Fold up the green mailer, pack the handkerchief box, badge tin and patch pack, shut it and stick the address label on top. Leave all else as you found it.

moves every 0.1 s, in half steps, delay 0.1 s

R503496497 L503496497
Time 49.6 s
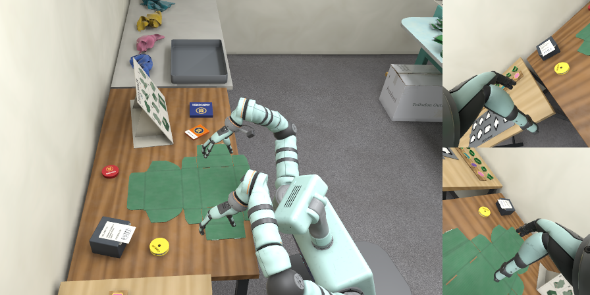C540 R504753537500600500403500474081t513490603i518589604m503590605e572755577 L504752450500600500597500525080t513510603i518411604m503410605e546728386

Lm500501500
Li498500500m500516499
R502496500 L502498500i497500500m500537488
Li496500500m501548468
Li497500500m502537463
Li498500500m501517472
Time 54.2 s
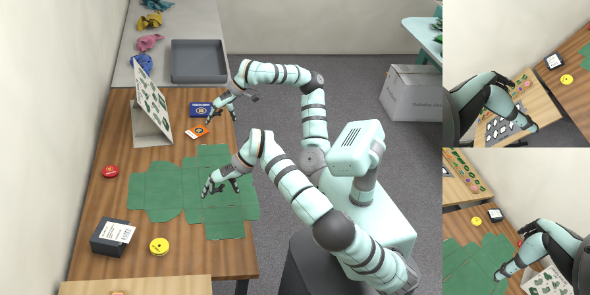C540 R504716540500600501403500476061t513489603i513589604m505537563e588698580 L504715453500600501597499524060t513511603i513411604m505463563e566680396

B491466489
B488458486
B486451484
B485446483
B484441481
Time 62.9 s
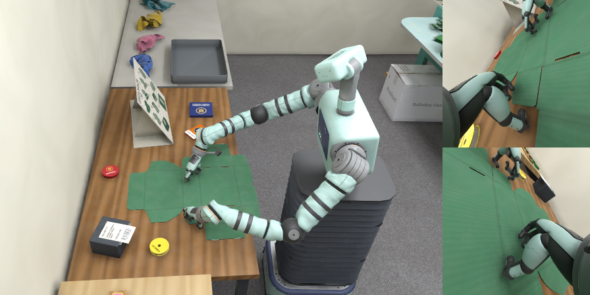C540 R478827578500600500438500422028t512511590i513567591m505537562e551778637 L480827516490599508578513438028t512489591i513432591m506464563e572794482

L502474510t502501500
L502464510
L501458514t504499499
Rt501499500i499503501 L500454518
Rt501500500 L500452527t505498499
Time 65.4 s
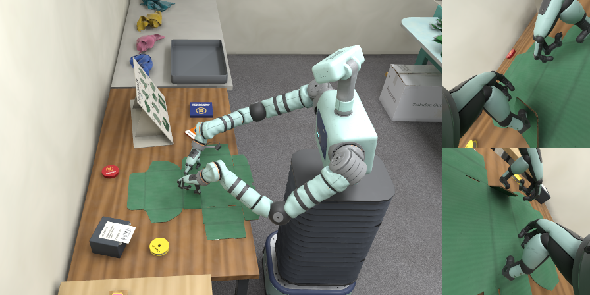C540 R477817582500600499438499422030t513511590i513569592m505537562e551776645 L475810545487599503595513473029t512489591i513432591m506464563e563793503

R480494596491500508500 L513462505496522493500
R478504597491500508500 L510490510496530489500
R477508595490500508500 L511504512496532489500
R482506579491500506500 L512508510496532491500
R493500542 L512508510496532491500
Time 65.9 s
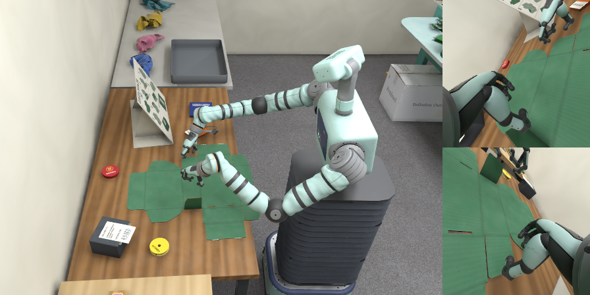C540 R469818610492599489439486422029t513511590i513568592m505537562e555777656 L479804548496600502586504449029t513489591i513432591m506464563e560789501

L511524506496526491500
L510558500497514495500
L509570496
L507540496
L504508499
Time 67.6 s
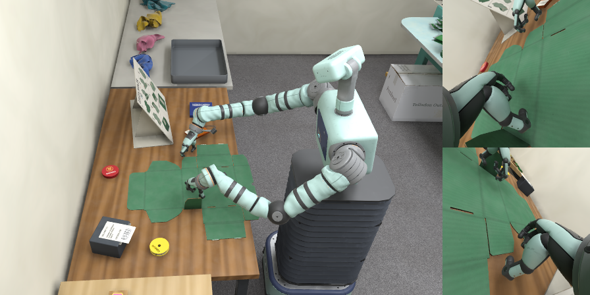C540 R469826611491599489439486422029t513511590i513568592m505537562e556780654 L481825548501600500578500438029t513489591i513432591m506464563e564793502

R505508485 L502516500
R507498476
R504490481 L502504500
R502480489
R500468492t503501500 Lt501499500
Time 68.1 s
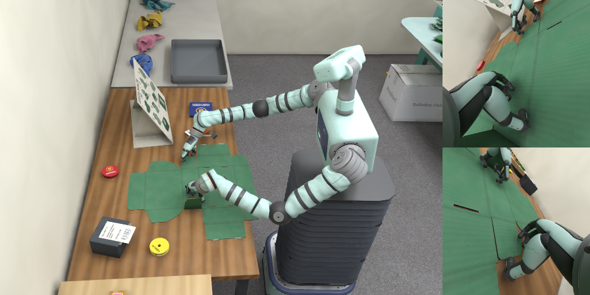C540 R470826608491599490439487422030t511510591i513568592m505537562e556780653 L481827548500600500578500438029t512489591i513432591m506464563e564794502

R502462489t503502500
R503458483498500500500t504502500 Li499500501
R503454477t504502499
R505452464t504503499
R506454454t504503499
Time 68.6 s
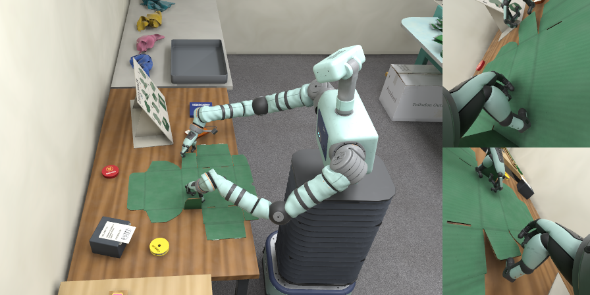C540 R470816605491599490439486422030t511510591i513568592m505537562e554777654 L481827548500600500578500438028t513489591i513433591m506464563e564794502

R507462445t505503499
R506476441500502500500 L502504498500500500500
R502504442500512500500 Li499499501
R497530447500524500500 Lt501501500
R496546454500532500500t500498501
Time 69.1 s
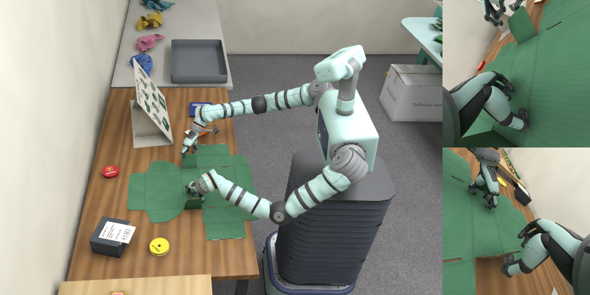C540 R472808591490599490434486426025t517515589i513568592m505537562e552775649 L482827548500600500578501438028t513488590i513432591m506464563e564794502

R494550460500536500500t499496501 Lt500501500
R497520468498530502500t498497501
R503510477498524502500t497498500
R504508481498520502500 Lt498499500
R502512479500518502500t498499500 Li499498501
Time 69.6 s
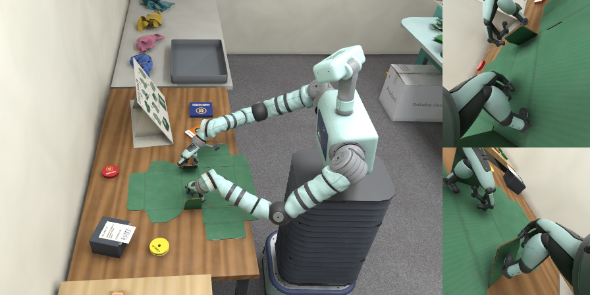C540 R471816582489599493417486446028t514511590i513568592m505537562e553781643 L481827548500600500578500438028t514489591i513433591m506464563e564794502

R502530473500512500500t499499500
R504542471
R504528481t499500500 Lt498500500
R503502495 L504498499i499498501
R503456505 L511466504
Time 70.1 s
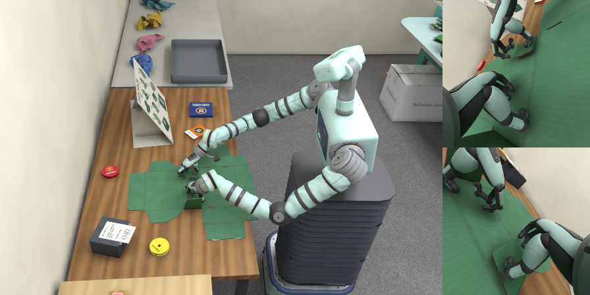C540 R471824577488599494413486452029t512510591i513568592m505537562e554783638 L481827548500600501578500438028t513489591i513433591m506464563e564794502

R507416515t501500500 L522430508t500501500i499498500
R520404524500498502500 L549430510t501500500i500500499
R533412532500494500500 L576454510i500501499
R554438544500486500500e512488567 L590478509
R573468554500478500500 L594496511i500501500
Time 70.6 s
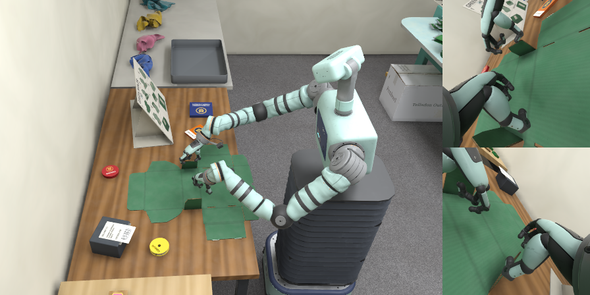C540 R476803583487599493415485450029t513510591i513568592m505537562e554779650 L493814550499600500578501438029t513489591i513432591m506464563e570798498

R582486560500476498500 L596502510
R582494560500476498500 L596504508e558536492
R584496560502476498500 L596504508
R584496560502476498500 L598504508
R584500560500476498500 L598504508
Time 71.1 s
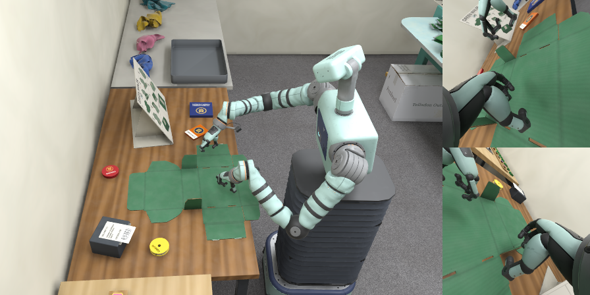C540 R498801599488599491428486432029t513510591i513568592m505537562e568780674 L519815553499600500578501438028t513489591i513432591m506464563e586808495

R582508558500478498500 L589502506
R575530554500484498500e572508552 L556500502
R565554547499490496500e575520537 L521500502
R552572542e573526525
R542574534e566526514
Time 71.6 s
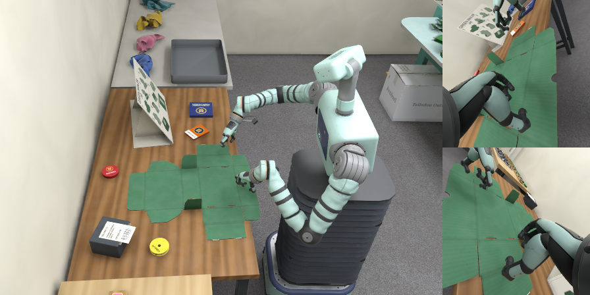C540 R518809614491599489438486423029t513510591i513568592m505537562e589783687 L534816554500600500578500438028t513489591i513432591m506464563e594811494

R525548519 L502498498
R509514506
hold
hold
hold
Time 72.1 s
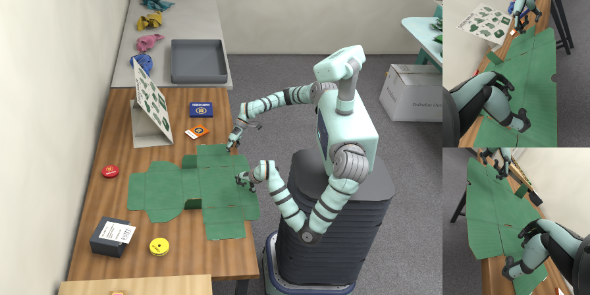C540 R522818617491599489438486422029t513510591i513568592m505537562e594785688 L534816554500600500578500438028t513489591i513432591m506464563e594811494

hold
R495524497500498502500 L496528499
R489548496 L491556498
R493542495 L495552497
R501526494 L500534498
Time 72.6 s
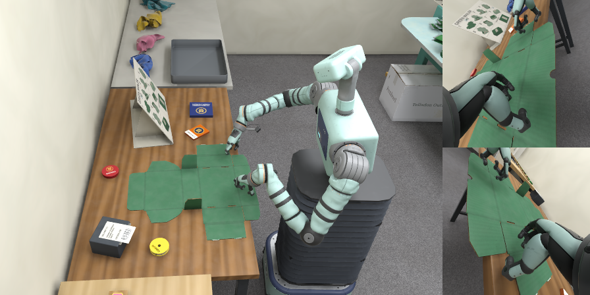C540 R520825617491599489439486422029t513510591i513568592m505537562e594788686 L533824554501600500578500438028t513489591i513432591m506464563e597812492

R505510485 L502518500
R505498476
R502490481t501500500
R500480492 Lt501501500
R500470492t502502500
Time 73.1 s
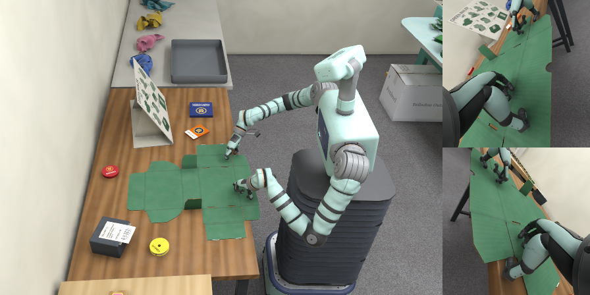C540 R521826614491599489439486422030t511510591i513568592m505537562e593789684 L533827554500600500578500438027t512488590i513433591m506464563e598812492

R502464489 Lt502501500
R503458483t503502499
R503454477
R505452466t504503499
R506454454t504503499e468500482 Li500499501
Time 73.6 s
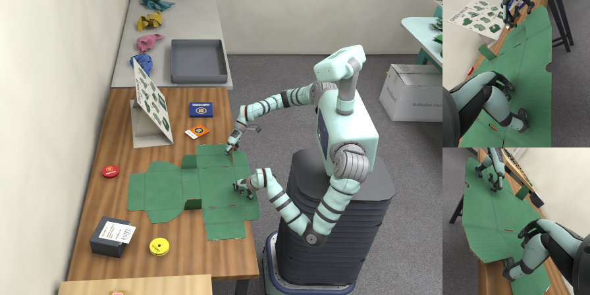C540 R521816611491599490439486422029t511510591i513568592m505537562e588785685 L533827554500600500578500438028t512489590i513433591m506464563e598812492

R509464445e466508475
R508478441500502500500t505502499e469514468
R502504442500514500500 Lt503501501
R497530446498526500500
R496546452498532500500t501498501
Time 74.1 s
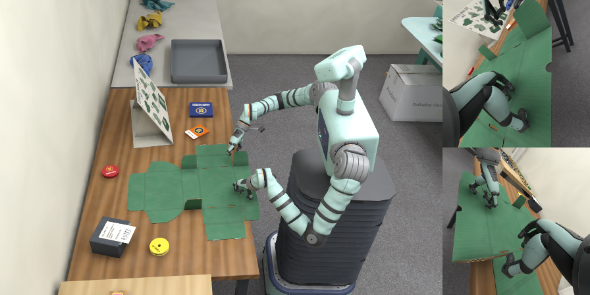C540 R523810596491599491432487428025t516515589i513568592m505537562e581790676 L533827554500600500578500438028t513488591i513432592m506464563e598812492

R495536458498534500500t499497501 Lt502502500
R500514469498530502500t498497501
R503510477498524502500
R504508479498520502500t498498500
R502512479500518502500 Li499498500
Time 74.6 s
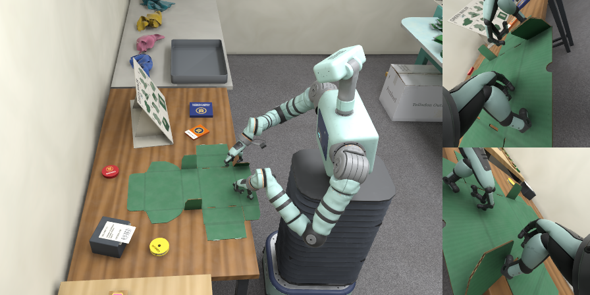C540 R522817588488599493416486448029t514511591i513568592m505537562e583800664 L532827554500600500578500438028t514489591i513433591m506464563e598812492

R502532473
R504546471500504500500 Lt501500500
R504530481
R503502493 L503498497t500501500
R503456505 L507464492t500501500
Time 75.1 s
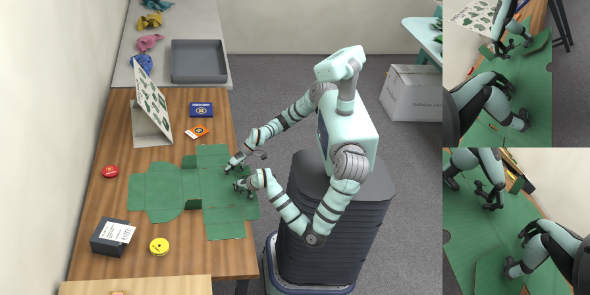C540 R522824583488599493413486452029t513510591i513568592m505537562e585804658 L533827554500600500578500438028t514489590i513432591m506464563e598812492

R505416513t500501500 L510430479500498502500e485494499
R511402514 L510438449503498505500t499500500i500501500e507492474
R516410509502496500500 L507468419506500509500t499499500e533492444
R516444501505484495500 L504492403508500509500e553490431
R515480495507472492500 L501504400508500509500e562486434
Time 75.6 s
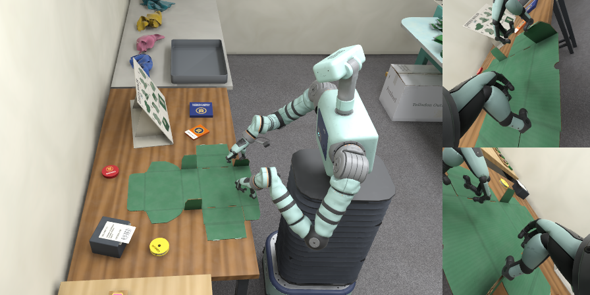C540 R525804585488599494415487449028t513511591i513568592m505537562e577799659 L534816541496600503579505438029t513489591i513432591m506464563e604810482

R515498493508468490500 L499506400506500509500e563482442
R519506492508466490500 L499506410506500509500e559484453
R519508494506466491500 L500502445
R515518495506470491500 L502500481500500502500
R512548499505480495500
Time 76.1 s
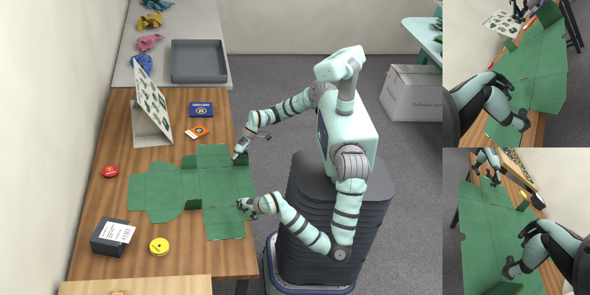C540 R529805583498600499434498425028t513511591i513568592m505537562e573794661 L534818519489599509578514439028t513489591i513432592m506464563e615807471

R509572506
R507550505
R504516501
hold
hold
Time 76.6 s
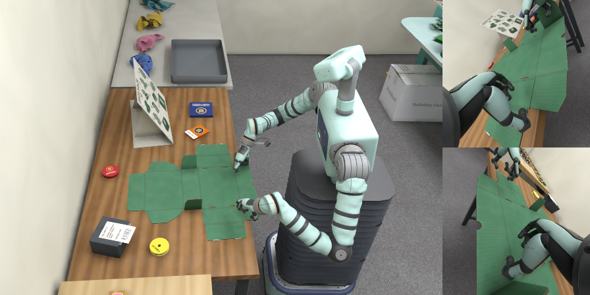C540 R531817584499600501438500421028t513511591i513568592m505537562e579798662 L534818519489599509578514439028t513489591i513432592m506464563e615807471

hold
hold
R502498502
L503498503
R500498502
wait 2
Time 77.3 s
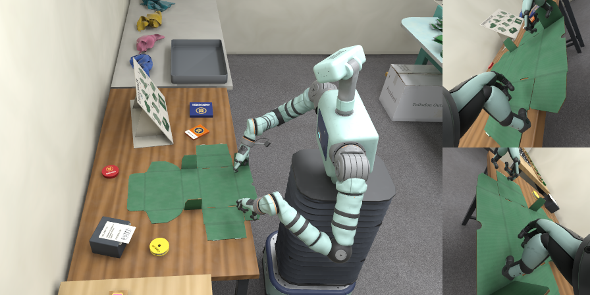C540 R530817584499600501438500421028t513511591i513568592m505537562e579798662 L534818520489599509578514439028t513489591i513432592m506464563e615807472

R502496502
R500512500500498500500 L498512500
R493542497498498498500e518518490 L494538499500498500500
R491552498498498498500e524522487 L496546499
R496542501 L498534500
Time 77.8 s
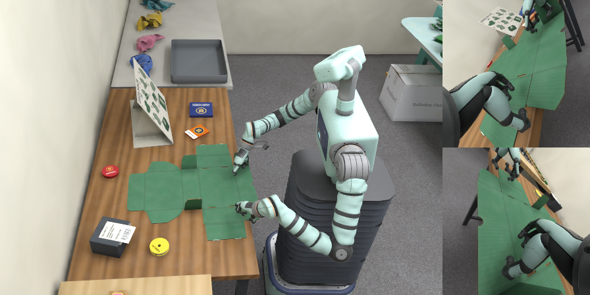C540 R529824584501600500439500421028t513511591i513568592m505537562e582801661 L532825520489599509578514439028t513489591i513432591m506464563e618809474

R500524500 L500516508
L500504520
L499496523
R500504500 L497486515
Rt501499500 L498474509
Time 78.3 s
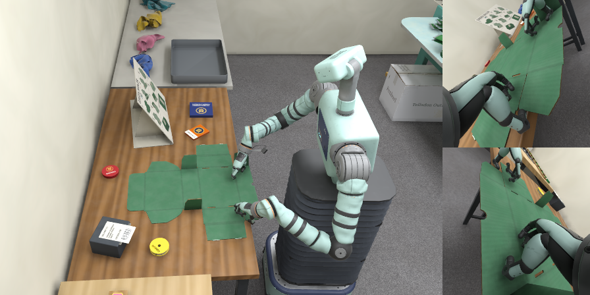C540 R529827584500600500439500420028t512511591i513567591m505537562e583802660 L532826523489599508578514439030t510490591i513432591m506464563e617810476

L500466508
L501460512t503498499e480498502
Ri500501500 L500456518t504498499
L498454529
L496452540t505498499
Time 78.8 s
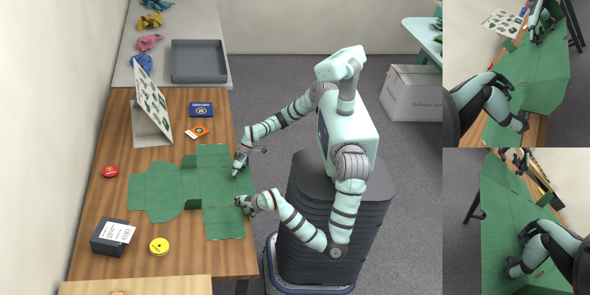C540 R529827584500600500439500420029t512511590i513567591m505537562e583802660 L532816526489599508578514439029t510490591i513432592m506464563e610808476

R502504502t502500500 L494458548t506498499
L494468557
L492488559500492500500t506499499
Rt503500500 L487518554500480502500e495526560
Ri500500501 L484538548502472502500t504502500e515534572
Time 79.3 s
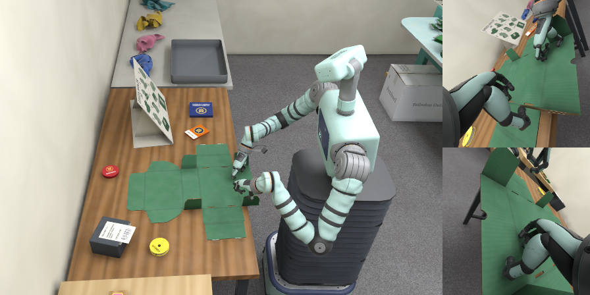C540 R529827584500600500440500420029t512511590i513568591m505537562e583802660 L530808539489599508582514444023t517484588i513432592m506464563e599809484

L484548542500466500500t500505502
Rt503499500 L489522535500466502500t499504501
L495510526501474504500t498503500
L500508518500478502500t498502500e505506525
L499508516500480500500t498501500e496500511
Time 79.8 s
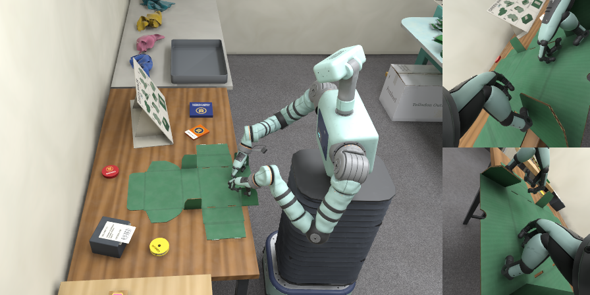C540 R529827584500600500440500420028t514511590i513568591m505537562e583802660 L527817548487599504594514468029t515489591i513432591m506464563e602815498

L497520523500484502500t498501500e494498501
L496542529
L497542525
Rt501499500 L499520513
R502484498 L502478500t500499500
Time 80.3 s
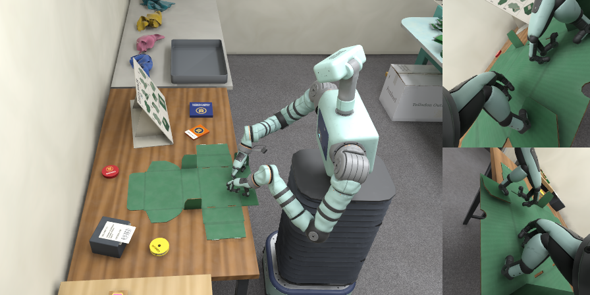C540 R529827584500600500440500420028t514511590i513568591m505537562e583802660 L526824553486599504596514475029t512490591i513432591m506464563e602815499

R499446494 L506436491e475494505
R486420484t499500500 L506408480e457488501
R471424467500498500500 L501404467500502500500e456486503
R454444455i500500499 L493422450500510498500e457480481
R441468445500498500500 L482450434500524500500e464472436
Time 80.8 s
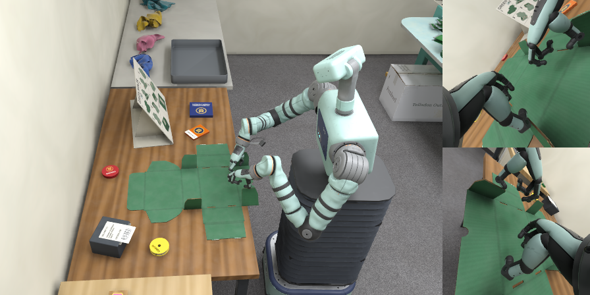C540 R522811578500600500440500420029t513511591i513568592m505537562e570795655 L526804546487599504595514472029t513489591i513432591m506464563e593812498

R436484438500496500500 L473472422500534500500e476464405
R435488434 L467486413500534500500
R450490449500498502500 L464490409500534500500
R479494478 L463492412500534500500
L465492413500534502500e495468450
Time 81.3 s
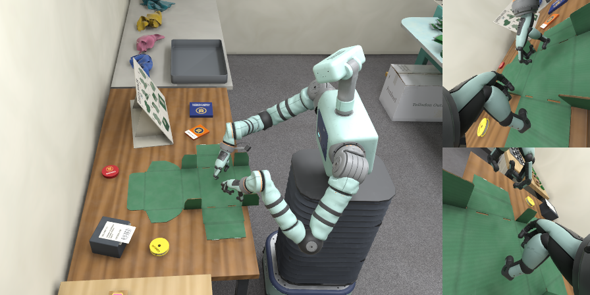C540 R508809564501600501442501418029t513511591i513568591m505537562e559789641 L516800523489599508581514443029t513489591i513432591m506464563e590802474

L468498417500534502500e494474464
L475518423500534500500e499482476
R500498502 L487544427498532500500e506494489
L496564435498528500500e514506499
L505578448498526500500e518512506
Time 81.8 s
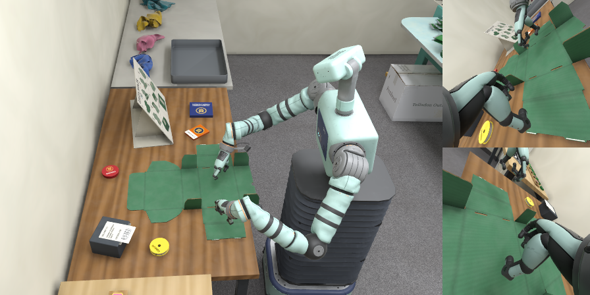C540 R508809564500600500442500418029t513511591i513568591m505537562e559789641 L510809502492599512560515421029t513489591i513432591m506464563e592798468

L509564465498518500500e512512508
L507530486498508500500
hold
hold
L502496502
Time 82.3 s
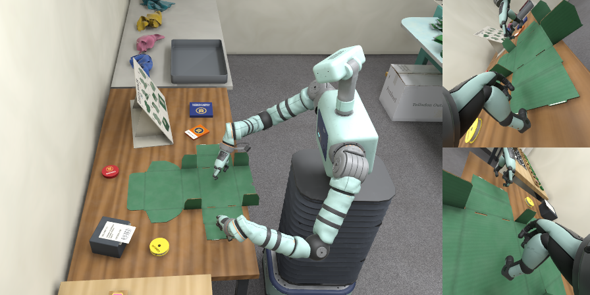C540 R508809564500600500442500418029t513511591i513568591m505537562e559789641 L511818497493599512553514416029t513489591i513432591m506464563e594800469

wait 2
Rt500497503i500505502m500501504
Rt501486509i500519505m499508519
Rt501474508i503533502m498538534
Rt500466499i504533497m498566526
Rt499471491i505521495m499566509
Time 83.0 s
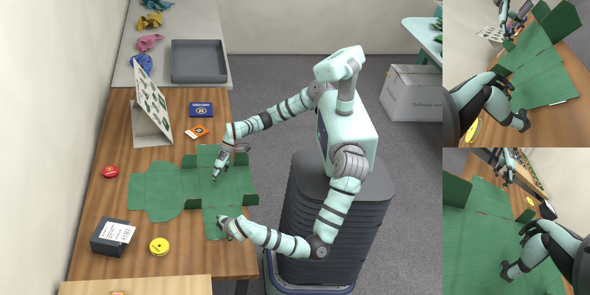C540 R508809564500600500442500418068t514493600i514593596m504555591e559789641 L511818497493599512553514416029t513489591i513432591m506464563e594800469

Ri503512495
hold
Rt499497496
R502502502t500499498 L500500502
R502526502 L501520504
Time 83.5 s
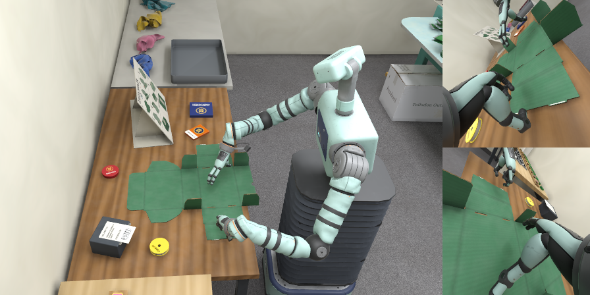C540 R508809564500600500442500418081t513469589i518610590m503610591e559790641 L511818497493599512553514416029t513489591i513432591m506464563e594800469

R502552502 L501540504
R503562503 L501540504
R501562504 L501526504
R502546502 L502512510
R502530502 L501500516
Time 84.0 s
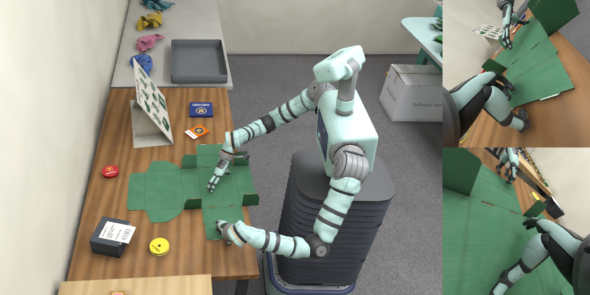C540 R508824564501600500442501418081t513469588i518610590m503611591e565795640 L511827498493599512553514416029t513489591i513432591m506464563e595803473

R502524502 L500498518
R502522502 L498498519t501500500
R502516502 L499490513
Rt501500500m501498502 L499480506
R500510502t501500501 L499474504
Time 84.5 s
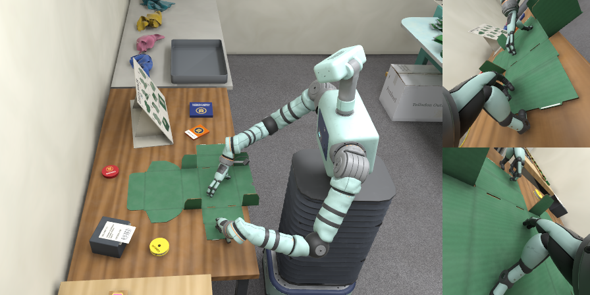C540 R508828564499600499442499419081t513469588i518611589m502613589e566797640 L511826501493599512553514416030t511490591i513432591m506464563e594802473

Rm502497503 L499470506t503498499e493496497
Ri500499500 L500464510
Rt500500501m501496504 L499460515t503498499
Rt499501501 L497456523
Ri500499501 L496452531
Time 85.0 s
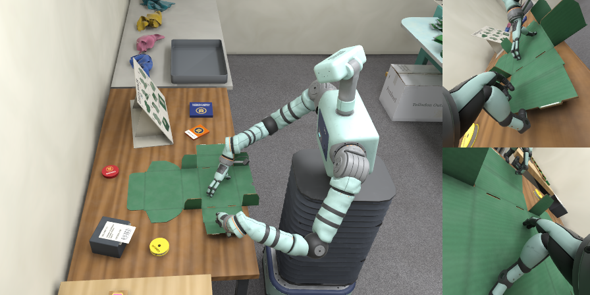C540 R508828564499600499442499419081t514468589i518610589m503612589e566796640 L511817503493599512553514416029t512489591i513432591m506464563e591800471

Rm501496504 L495440542t503498499
Rm502495505 L495432554e466482503
L494436559e463484510
L493446561e462486512
Rm501494505 L493460571e461490521
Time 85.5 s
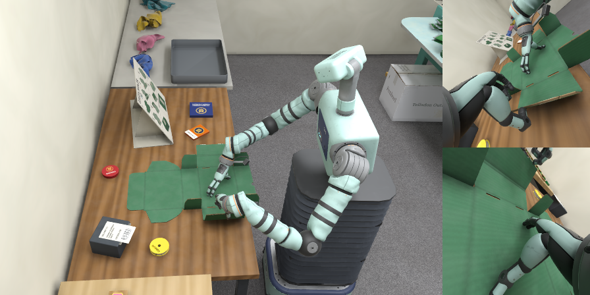C540 R508828564499600499442498419081t513468588i518610590m503612590e566797640 L509802515493599511553514416027t514488590i513432591m506464563e582795472

Rt499501502 L493474581t501501500e462496533
L491480584e464500540
Ri500501500m501493505 L491482582t500501500e464498542
L490486578t500501500e468498544
L491492573e473500545
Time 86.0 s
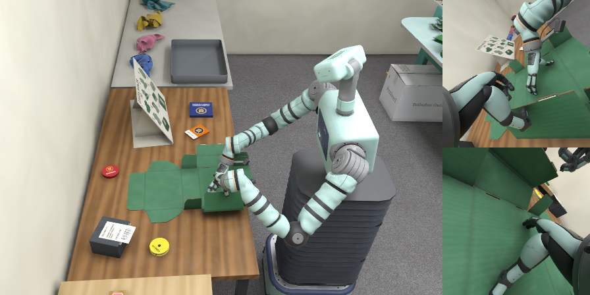C540 R508828564499600499442499419081t513469589i518611590m503612590e566796640 L506796539493599512553514416028t514489590i513432591m506464563e572794482

Rt498501501m501492505 L492498567t499501500e479502543
Ri500499500 L491496553e481500535
L487472507e481486506
Rm501491505 L481452459
L463458440496506499500
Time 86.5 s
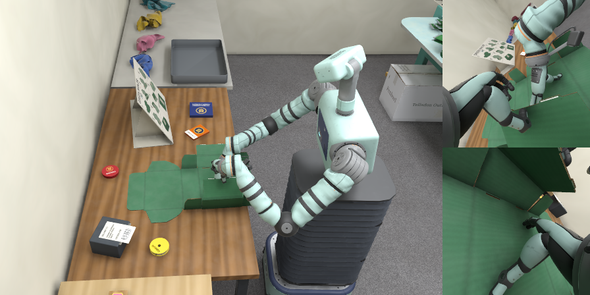C540 R508828564499600499442499419081t513469589i518610590m504612590e566796640 L503790545493599512553514416029t513489591i513432591m506464563e566791486

L444478438491512496500
Rm502490505 L430492441489514494500
L427500446489514496500
Rt498501500 L428504448489516496500
L432504451489514496500
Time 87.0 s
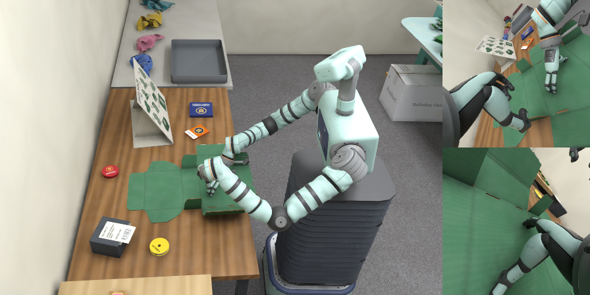C540 R508828564499600499442499419081t513469589i518610590m504612590e566796640 L487788530498600504543505410029t513489591i513432591m506464563e555776485

Rm501489505 L459500470491508498500
L488498490
L500498500
Rm501489506
Rt498501502
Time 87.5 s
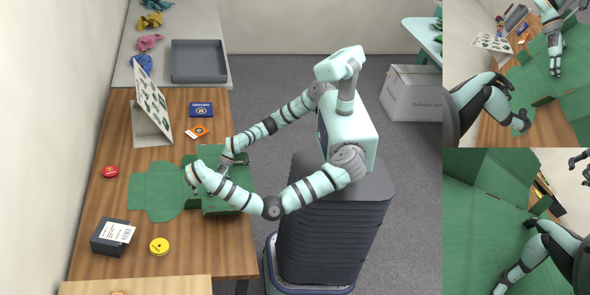C540 R508828564499600499442498419081t513469588i518610590m503612590e566797640 L480789525500600500538500407029t513489591i513432591m506464563e552770487

Lt500501503i500498504m499500503
Ri500501500 Lt502506510i501491511m499499517
Rm501488507 Lt499513513i502483513m498476537
R503512503502498498500 Lt499517510i503485509m498454538
Lt499514504i505489502m499455525
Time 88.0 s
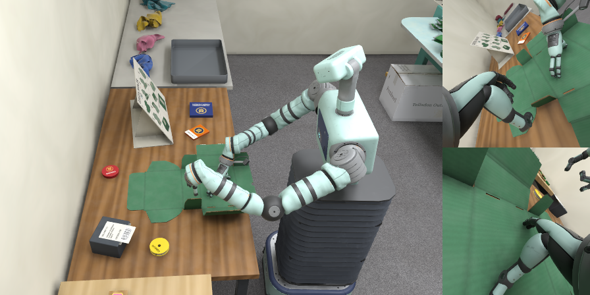C540 R508828564499600499442498419081t513469589i518611590m503612590e566797640 L480789525500600500538500407059t513501604i514415605m503446598e552771487

Rt498502501i500499500 Lt500509499m500467507
Rm502487507 Lt500504499m500483500
hold
hold
Rt498502502
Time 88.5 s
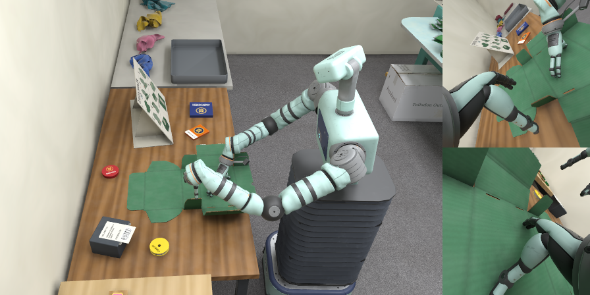C540 R508828564499600498442498419081t513468588i518610590m503612590e566797640 L480789525500600500538500407080t513511603i518411604m503410605e552771487

Rm502487507
Rm502486507 L499508504t500496501i500508501m500504500
L491536514t500491501i500513501m500510500e499514525
L484562522t500487501i500515501m500512500e500520537
Rt498502503 L484570520t500487500i500512500m500512500e500520531
L489570515t500488500i500512500m500512500
